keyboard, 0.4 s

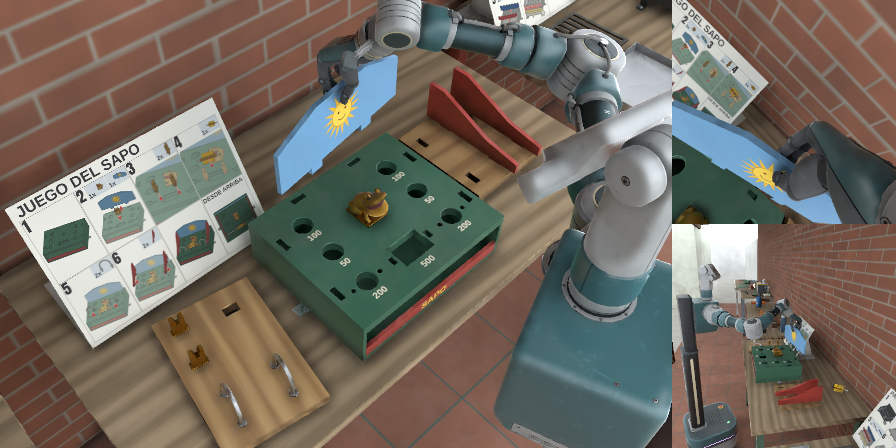R -5 841 1004, -1 100 1, -79 -2 61, 4, tips 15 35 124, 24 55 126, 5 54 125, -10 41 58, -21 38 54. Base. Camera 1152, -1 77 64, 100 1 0

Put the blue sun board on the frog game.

> a23 f48 s12 e8 x4
